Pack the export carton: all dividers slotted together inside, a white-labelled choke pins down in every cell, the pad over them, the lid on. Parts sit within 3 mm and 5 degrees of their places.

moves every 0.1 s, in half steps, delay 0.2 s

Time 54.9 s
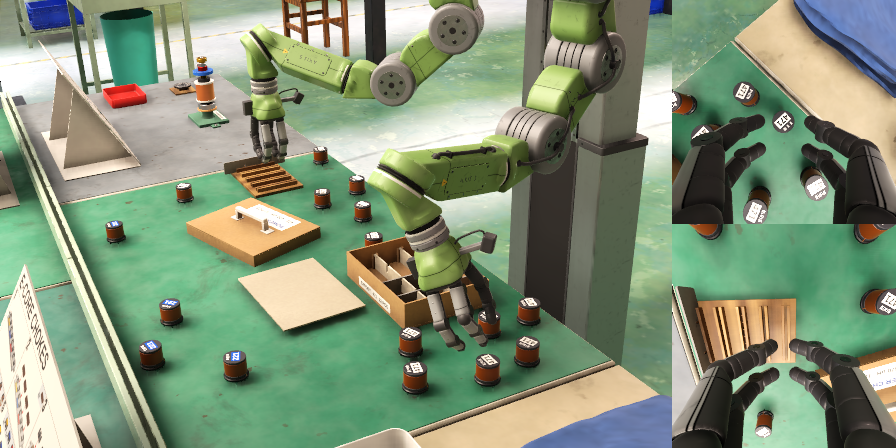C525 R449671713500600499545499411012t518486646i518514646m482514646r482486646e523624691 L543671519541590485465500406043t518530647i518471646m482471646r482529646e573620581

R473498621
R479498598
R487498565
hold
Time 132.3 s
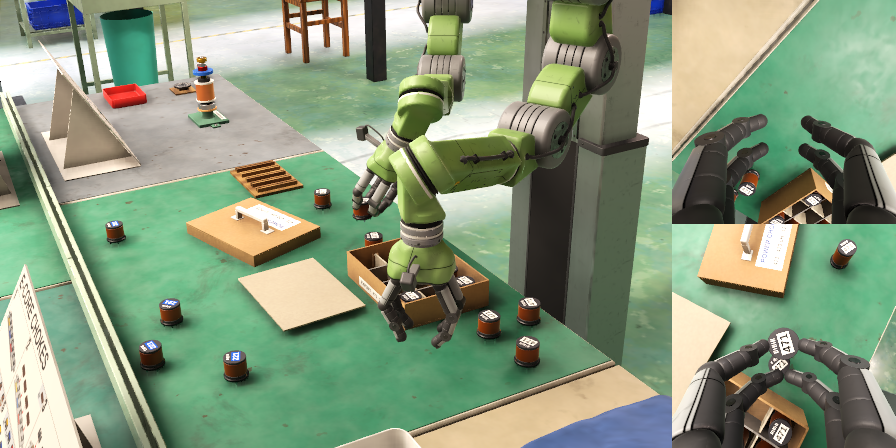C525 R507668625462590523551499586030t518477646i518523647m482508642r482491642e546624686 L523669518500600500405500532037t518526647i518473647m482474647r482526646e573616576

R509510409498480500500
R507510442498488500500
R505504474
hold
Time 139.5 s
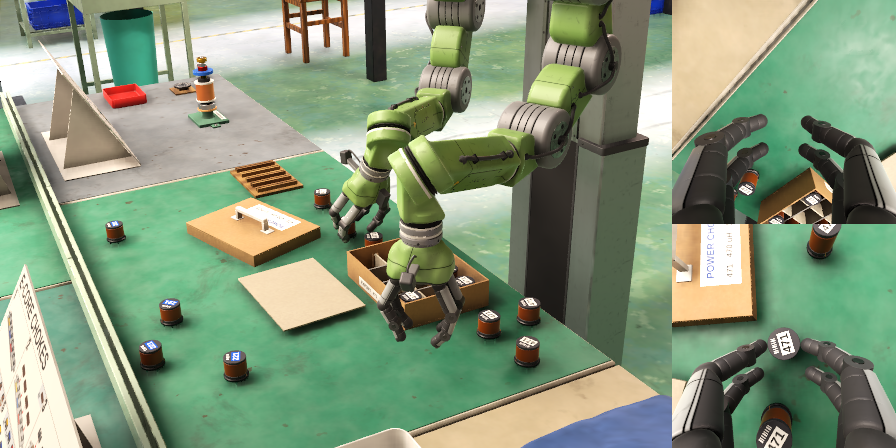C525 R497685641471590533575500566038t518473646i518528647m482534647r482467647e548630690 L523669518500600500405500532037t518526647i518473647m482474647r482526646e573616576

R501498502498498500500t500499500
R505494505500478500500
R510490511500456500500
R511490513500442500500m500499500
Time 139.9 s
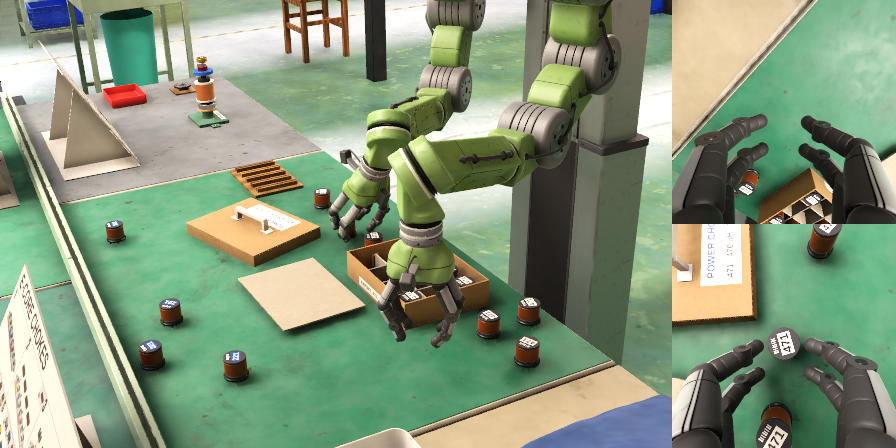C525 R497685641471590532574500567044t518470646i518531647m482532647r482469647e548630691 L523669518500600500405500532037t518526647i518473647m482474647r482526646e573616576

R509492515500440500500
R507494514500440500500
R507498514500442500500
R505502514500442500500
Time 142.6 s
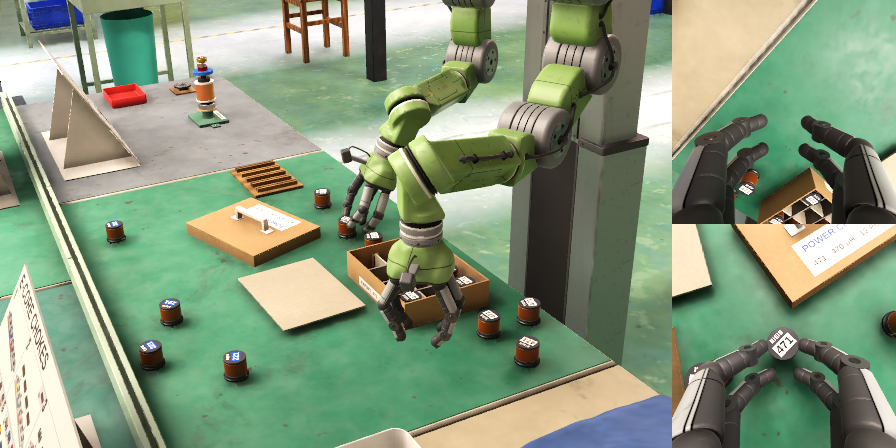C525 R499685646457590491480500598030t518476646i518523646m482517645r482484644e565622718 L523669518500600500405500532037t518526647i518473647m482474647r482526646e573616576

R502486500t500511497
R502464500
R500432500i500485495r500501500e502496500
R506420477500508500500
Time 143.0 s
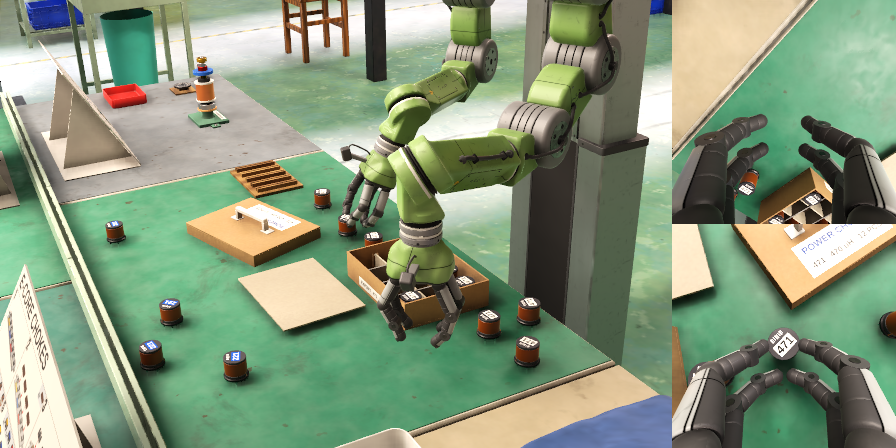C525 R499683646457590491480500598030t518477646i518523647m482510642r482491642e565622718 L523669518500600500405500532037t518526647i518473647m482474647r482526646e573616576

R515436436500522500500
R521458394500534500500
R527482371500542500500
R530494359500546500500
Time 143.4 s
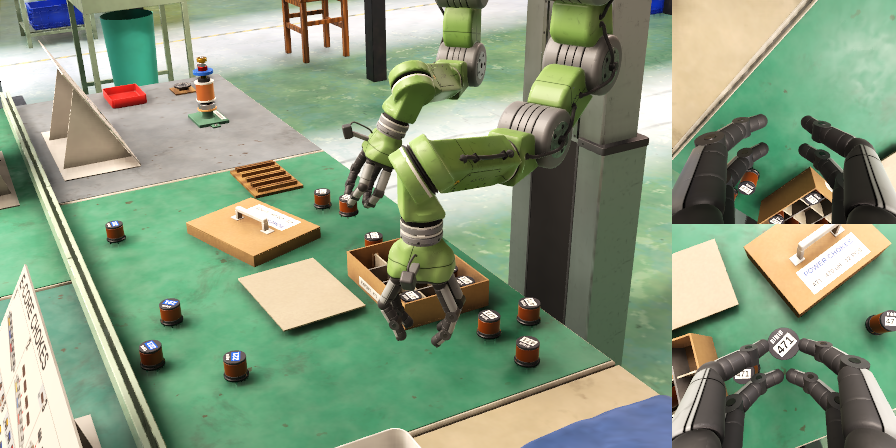C525 R501669638456590495490500599030t518477646i518523647m482509642r482492642e559623714 L523669518500600500405500532037t518526647i518473647m482474647r482526646e573616576

R532498360500546500500
R531500374499540498500
R525508401499530498500
R516512436498518500500
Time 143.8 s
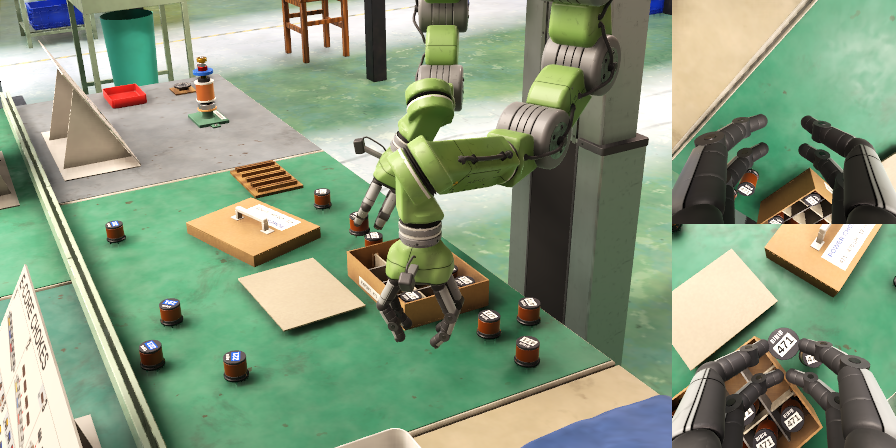C525 R507668610457590510522500598030t518477646i518523647m482509642r482492642e545627683 L523669518500600500405500532037t518526647i518473647m482474647r482526646e573616576

R508508475
R502502499
hold
hold
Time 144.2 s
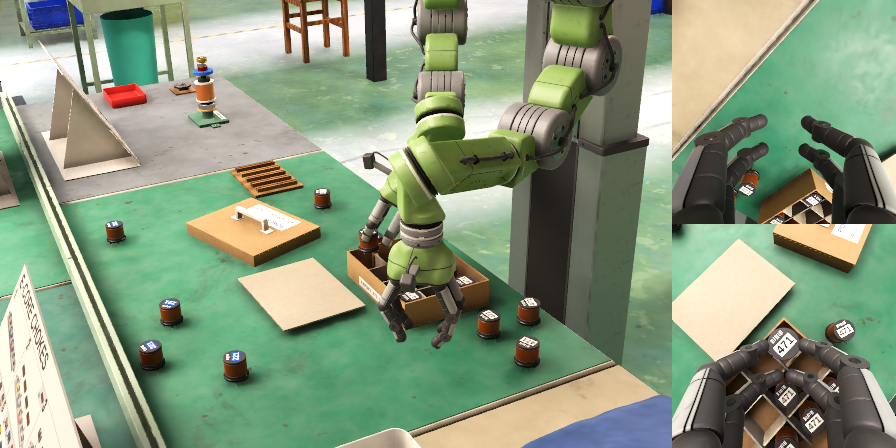C525 R510670599458590515533500594030t518477646i518523647m482509642r482492642e544626666 L523669518500600500405500532037t518526647i518473647m482474647r482526646e573616576

hold
Rm500506502r500496502
Rr500494502
Rm500506502r500494502
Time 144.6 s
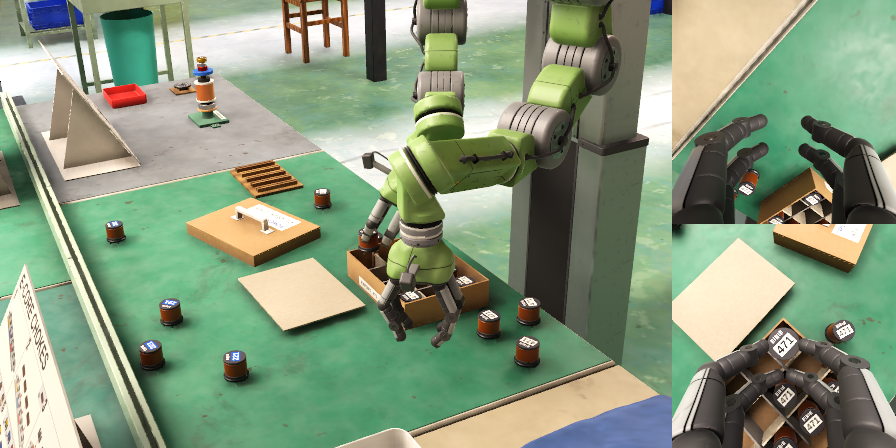C525 R510670599459590514532500595030t518477646i518523647m482509642r482492642e544626666 L523669518500600500405500532037t518526647i518473647m482474647r482526646e573616576

Rm500506502r500494502
Rm500506502r500494502
Rm500506502r500494502
Rm500505501r500494501
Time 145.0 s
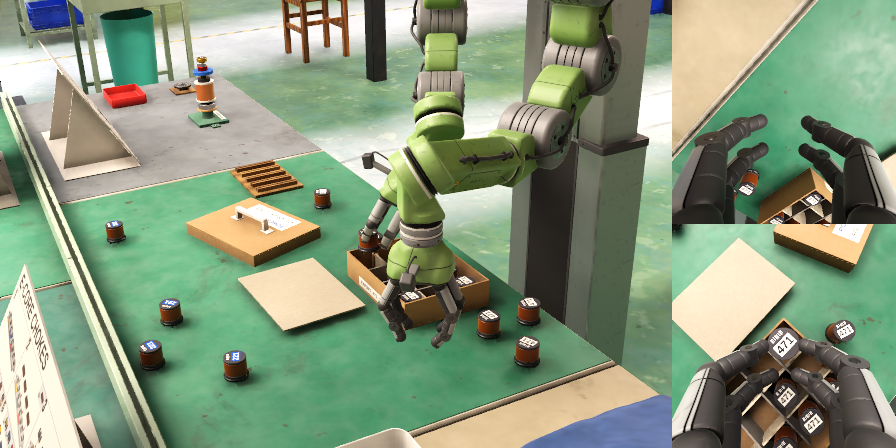C525 R510670599459590514532500595030t518477646i518523647m482517645r482485644e544626666 L523669518500600500405500532037t518526647i518473647m482474647r482526646e573616576

hold
hold
hold
R500524502
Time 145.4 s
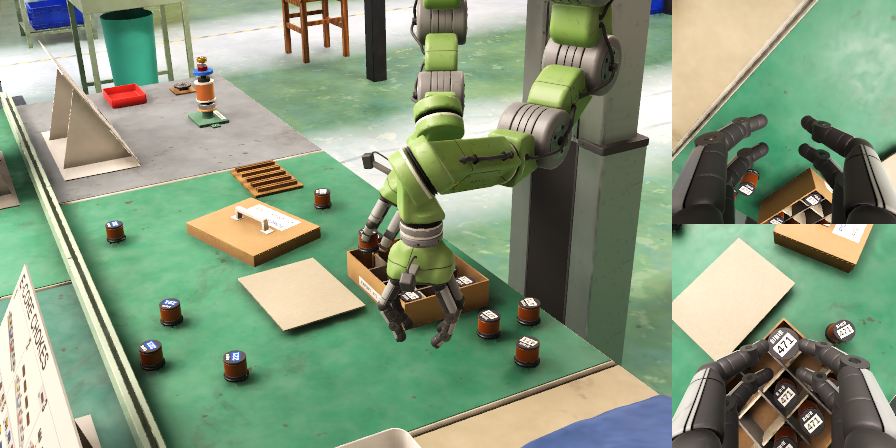C525 R510670599459590514532500595030t518477646i518523647m482522646r482479646e544626666 L523669518500600500405500532037t518526647i518473647m482474647r482526646e573616576

R498548501
R499558504
R501550502
R501538502
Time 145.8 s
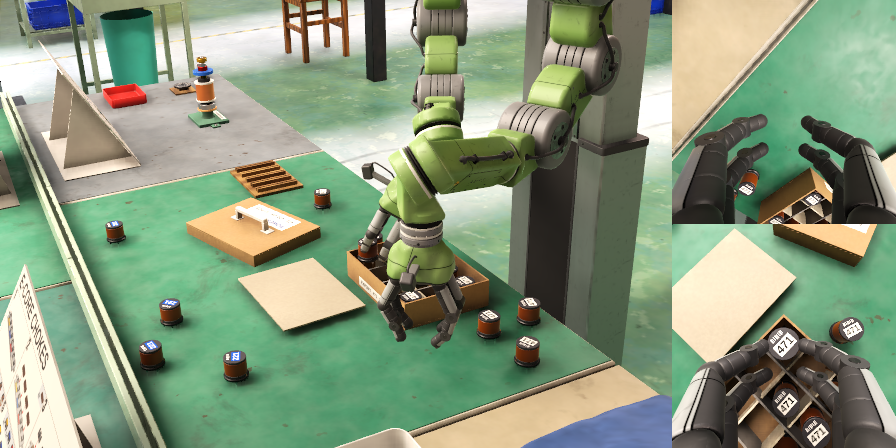C525 R509677599459590514532500595030t518477646i518523647m482522646r482478646e544628666 L523669518500600500405500532037t518526647i518473647m482474647r482526646e573616576

R501524502
R501510502
hold
R501502504
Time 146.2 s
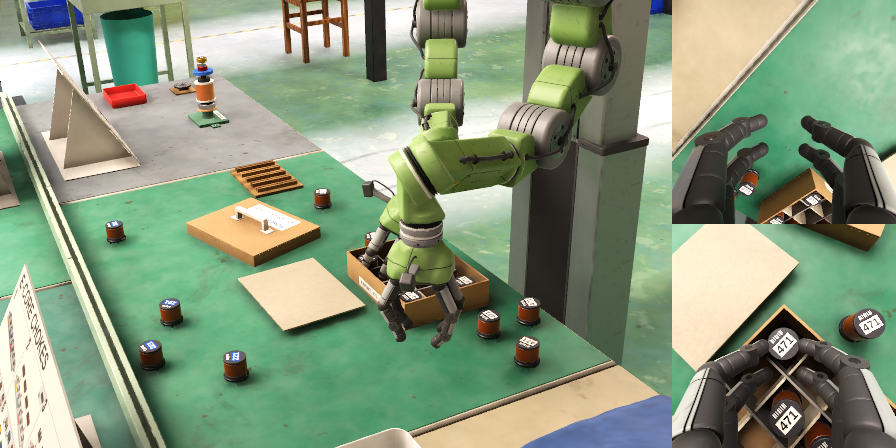C525 R509684599459590514532500595029t518477646i518523646m482522646r482478646e544630667 L523669518500600500405500532037t518526647i518473647m482474647r482526646e573616576

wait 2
R500500506
R500498506
R500500506
R499502506m500505500r500495501
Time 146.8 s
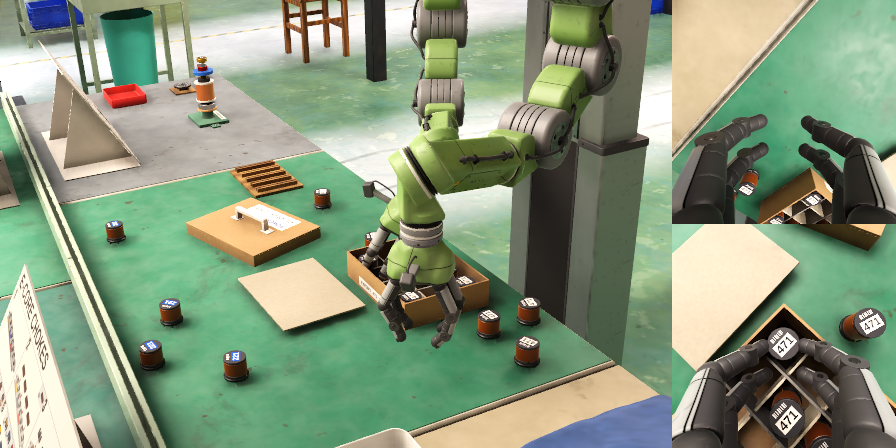C525 R510684599459590514532500595029t518477646i518523646m482522646r482478646e544630667 L523669518500600500405500532037t518526647i518473647m482474647r482526646e573616576

hold
hold
Rm500505500r500496500
Ri500491497m500504500r500496500
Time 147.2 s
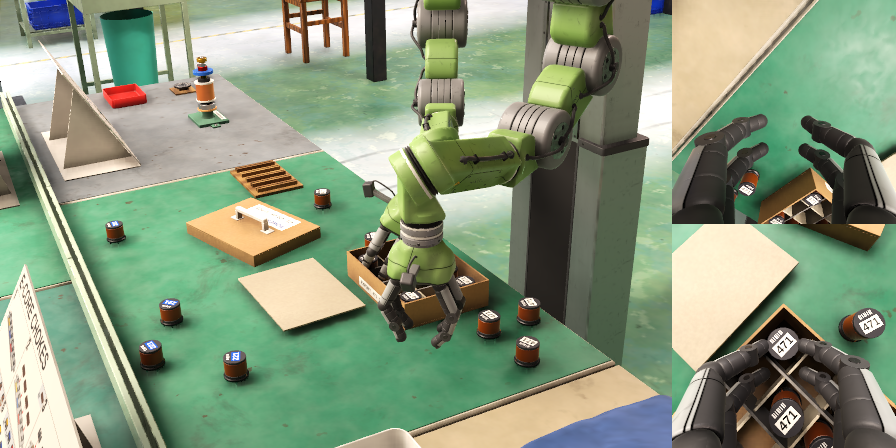C525 R510684599459590514532500595029t518477646i518522646m482526646r482475647e544630667 L523669518500600500405500532037t518526647i518473647m482474647r482526646e573616576

Rt500508498i500493498m500503500r500497500
Rt500503499i500498499m500499500r500501500
R501502504t500499500i500501500
Rt500499500
R501498504m500498500
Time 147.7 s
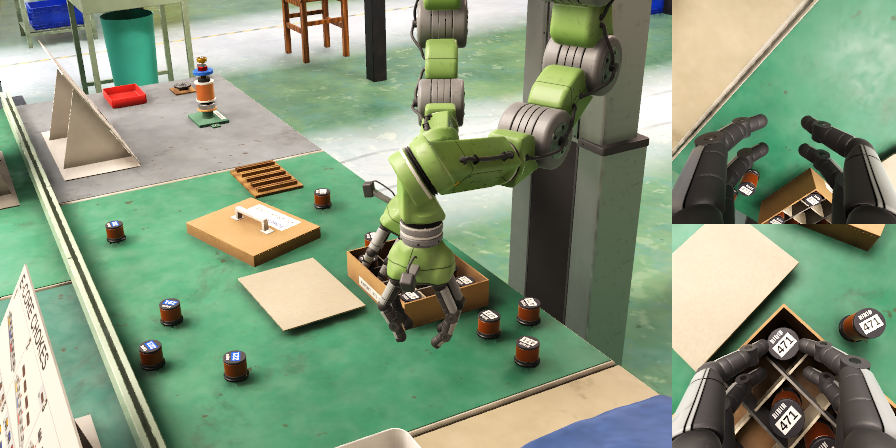C525 R509684599459590514532500595030t518477646i518523646m482530646r482471647e544630667 L523669518500600500405500532037t518526647i518473647m482474647r482526646e573616576

R506484501m500497500r500501500
R508464500500502498500
R507436504496518493500
R504424516493538486500t500499500i500502500
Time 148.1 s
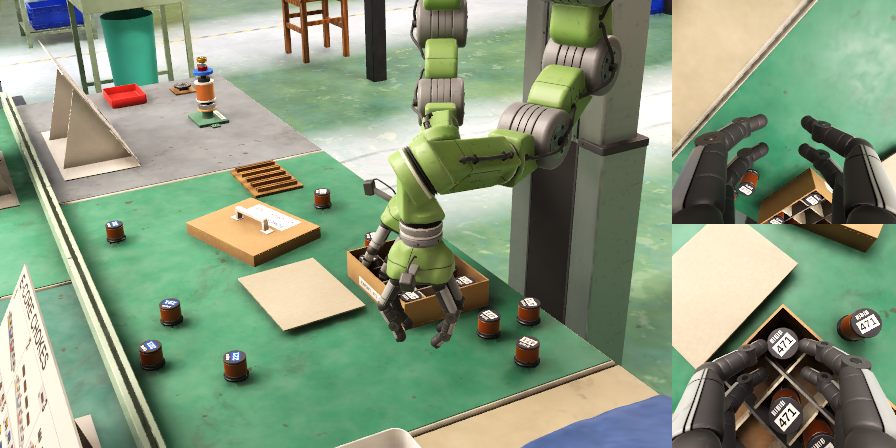C525 R510682599459590514532500595033t518475647i518524647m482527646r482473647e544630667 L523669518500600500405500532037t518526647i518473647m482474647r482526646e573616576

R497444536489556481500
R490474555485568478500e487480526 Le500502500
R487494567481574477500
R489500567478574480500
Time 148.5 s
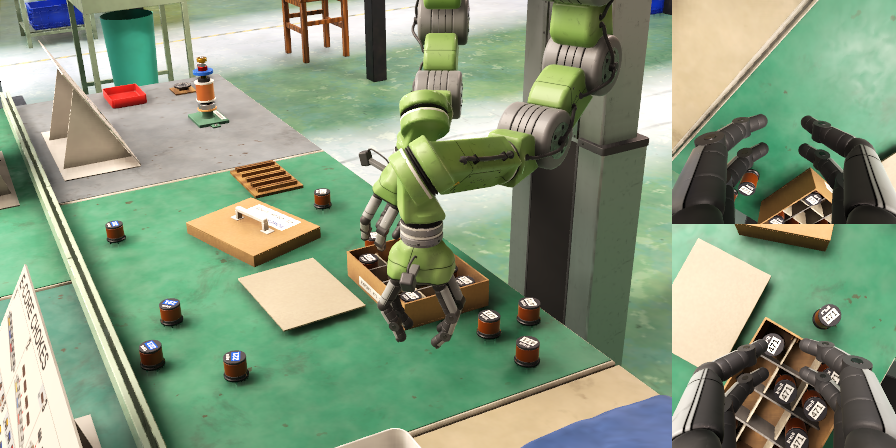C525 R511670603473595518558501581035t518475647i518525647m482526646r482473647e542625666 L523669518500600501405500532037t518526647i518473647m482474647r482526646e573616576

R488502569475574483500
R490502570474572487500
R491502566478560490500
R494502556485546494500
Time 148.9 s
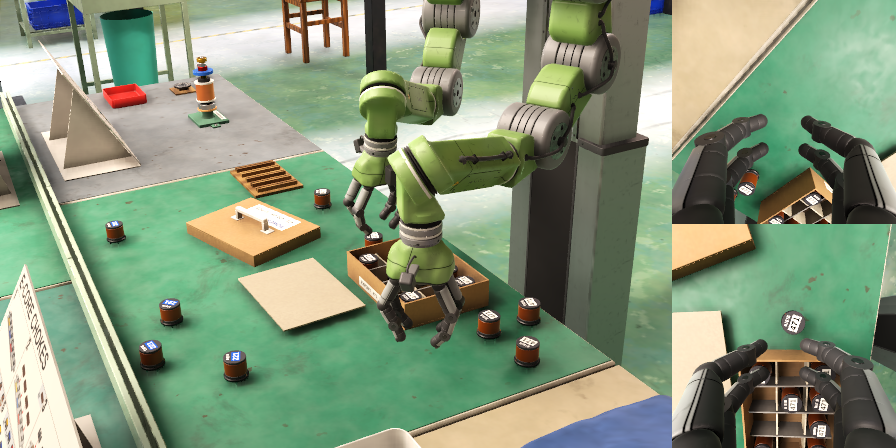C525 R508670617495599509591501540035t518474647i518526647m482526646r482473647e542627677 L523669518500600500405500532037t518526647i518473647m482474647r482526646e573616576

R496500532492526498500
R499500512
hold
hold
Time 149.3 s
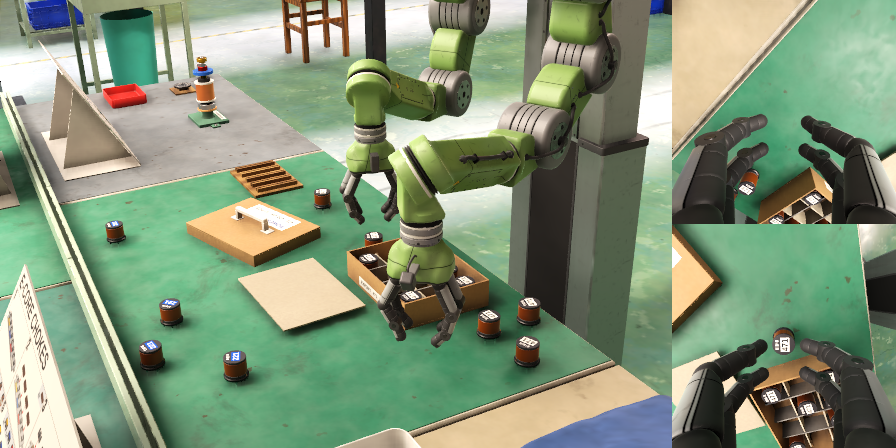C525 R507670626500600500599500513035t518474647i518526647m482526646r482473647e547631687 L523669518500600500405500532037t518526647i518473647m482474647r482526646e573616576

R502520500r500501500
R502542500
R501550502
R501544502
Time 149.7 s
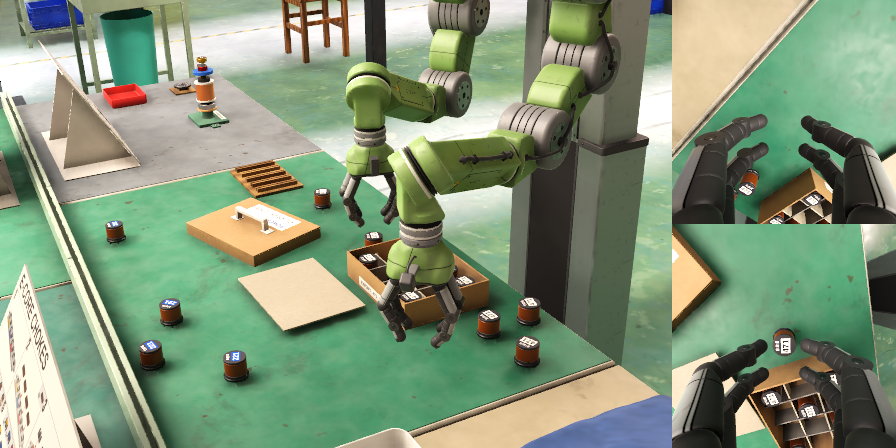C525 R507673625500600500599500514035t518474647i518526647m482526646r482474647e547631687 L523669518500600500405500532037t518526647i518473647m482474647r482526646e573616576

R501534502
R502524500
R502512500
hold
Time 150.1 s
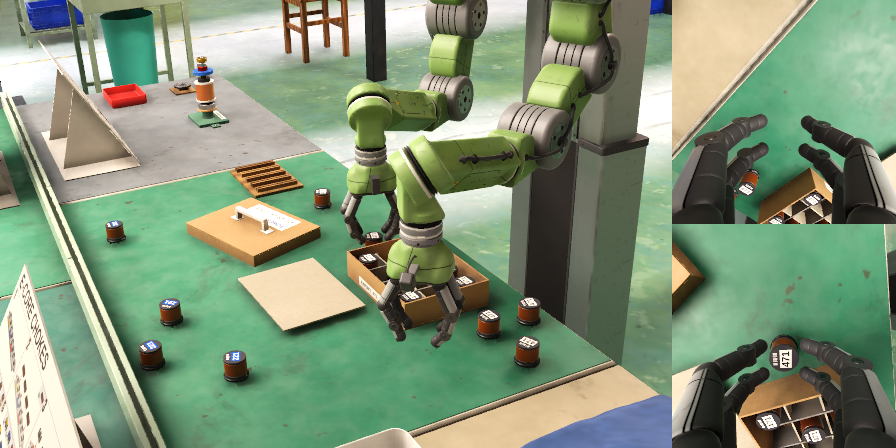C525 R507682625500600500599500514035t518474647i518526647m482526646r482474647e548634689 L523669518500600500405500532037t518526647i518473647m482474647r482526646e573616576

hold
R501496504t500503500i500497500m500498500r500503500
Rt500508500i500492500m500492500r500508500
R499496504t500512500i500488500m500489500r500512500
R500496502t500511500i500488500m500489500r500512500
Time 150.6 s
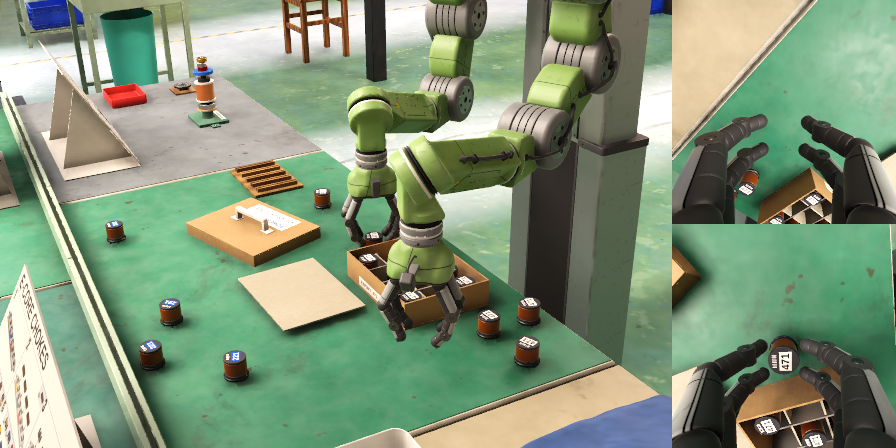C525 R507683625500600500599500514035t518475647i518526647m482525646r482475647e549634689 L523669518500600500405500532037t518526647i518473647m482474647r482526646e573616576

R501484502t500502499i500496499m500497499r500504499
R501470502t500505498i500492497m500492497r500509497
R501446502t500509495i500486493m500486493r500514493
R506430493500496500500t500511495i500485493m500484493r500517492
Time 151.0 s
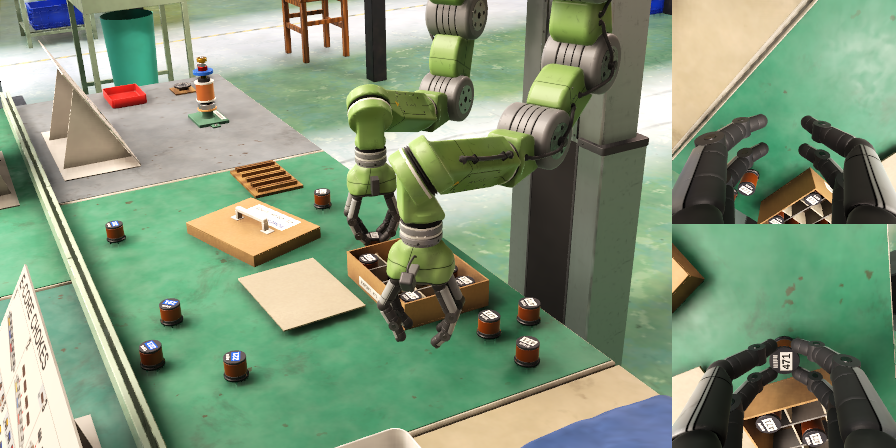C525 R507681626500600500599500514014t519485647i518516647m482517647r482484647e549634689 L523669518500600500405500532037t518526647i518473647m482474647r482526646e573616576

R522434456500478500500t500511495i500484493m500483493r500517492
R539454419500458500500i500484493r500517492
R544482408500454500500r500517493
R539504419500464500500
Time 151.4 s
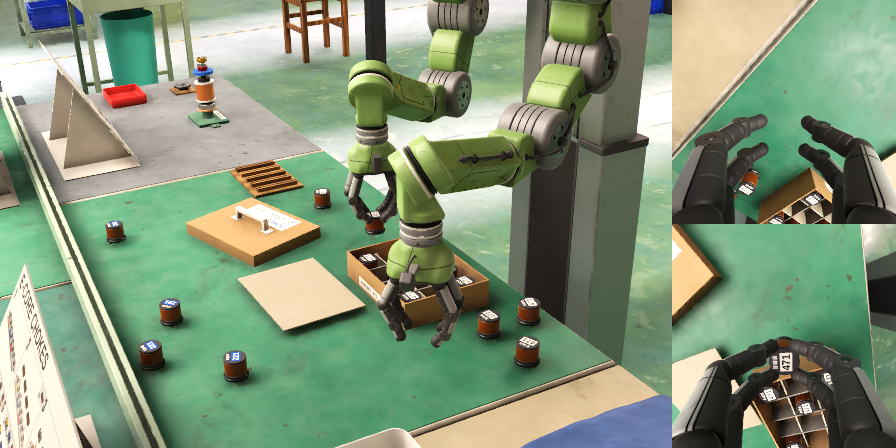C525 R509669623500600500598500520010t519487645i518514645m482515645r482486646e546630686 L523669518500600500405500532037t518526647i518473647m482474647r482526646e573616576

R525510453498480500500
R510504484498492500500
hold
hold
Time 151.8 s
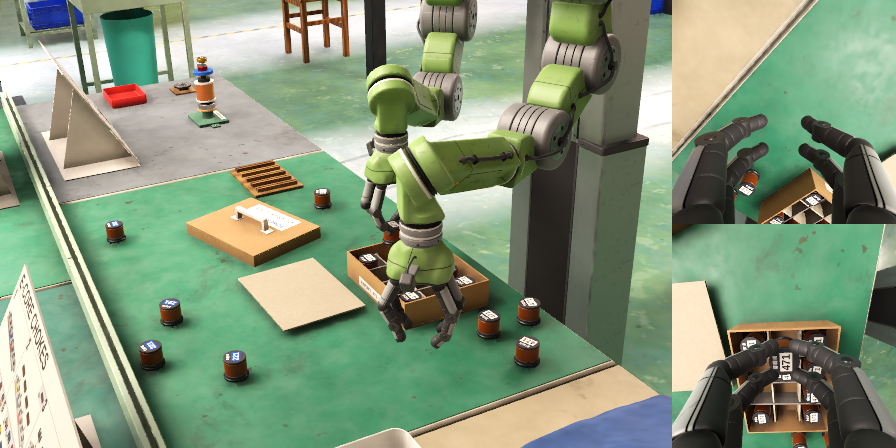C525 R516668606500600501590500544010t519487645i518514645m482515645r482486646e542629675 L523670518500600500405500532037t518526647i518473647m482474647r482526646e573616576

hold
hold
R500524502e502492509 Le498502500
R500548502500502500500
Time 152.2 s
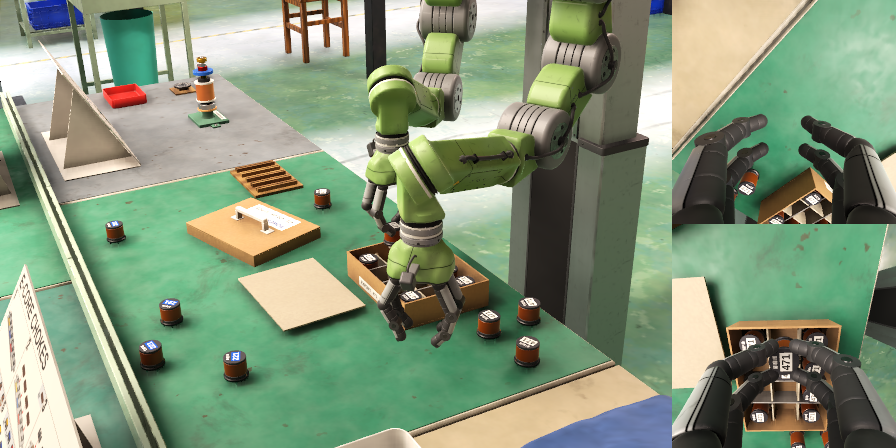C525 R517668607500600500590500545010t519487645i518514645m482515645r482486646e542629675 L523669518500600500405500532037t518526647i518473647m482474647r482526646e573616576

R501556504
R501548504498502500500
R501536502
R501524502
